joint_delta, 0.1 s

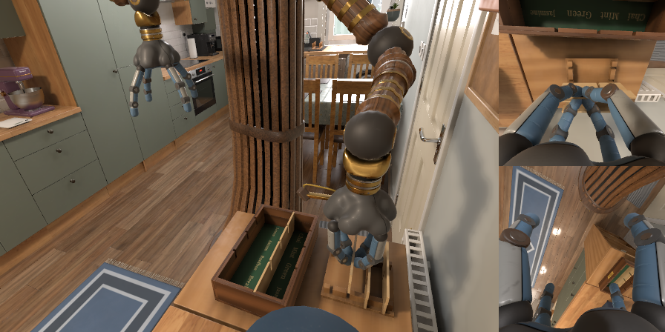R joints 17 92 -112 129 78 -72 24, 405 45 350, 0 0 -100, 0 100 0, 195, tips 0 -110 179, 109 0 179, 0 109 179, -109 0 179. L joints -73 -48 82 89 48 -83 53, 418 687 101, 0 0 -100, -42 -91 0, 3, tips 0 11 177, 10 1 177, -2 -12 177, -13 -2 177. Torso joints 701. Base. Camera 865 843 580, -62 -62 -48, -67 74 -8

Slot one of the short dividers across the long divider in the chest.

L507474505550523465512497t500474481i464498470m503536471r535504472 B500500500
